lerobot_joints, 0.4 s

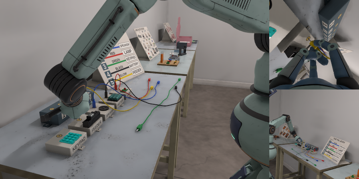R joints -31 57 77 -63 65 135, 580 142 63, 35 -68 -64, 30 -57 77, 18, tips 0 28 101, 11 1 145, -12 2 146. Torso joints 284. Base. Camera 191 722 378, 29 -90 -33, -95 -31 0
{"j1.pos": -30.9, "j2.pos": 56.9, "j3.pos": 77.0, "j4.pos": -62.8, "j5.pos": 64.8, "j6.pos": 135.0, "grip.pos": 12, "thumb_x.pos": 0.0, "thumb_y.pos": 27.9, "thumb_z.pos": 101.4, "index_x.pos": 10.6, "index_y.pos": 0.9, "index_z.pos": 145.2, "middle_x.pos": -11.9, "middle_y.pos": 1.7, "middle_z.pos": 146.1, "t1.pos": 284.4, "forward.pos": 0.0, "left.pos": 0.0, "turn_left.pos": 0.0}

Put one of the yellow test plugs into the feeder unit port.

{"j1.pos": -30.9, "j2.pos": 58.5, "j3.pos": 76.0, "j4.pos": -63.1, "j5.pos": 64.4, "j6.pos": 135.7, "grip.pos": 2, "thumb_x.pos": 0.0, "thumb_y.pos": 27.9, "thumb_z.pos": 101.9, "index_x.pos": -5.2, "index_y.pos": 0.0, "index_z.pos": 137.4, "middle_x.pos": 4.1, "middle_y.pos": -0.4, "middle_z.pos": 138.8, "t1.pos": 284.4, "forward.pos": -0.1, "left.pos": -0.2, "turn_left.pos": 0.0}
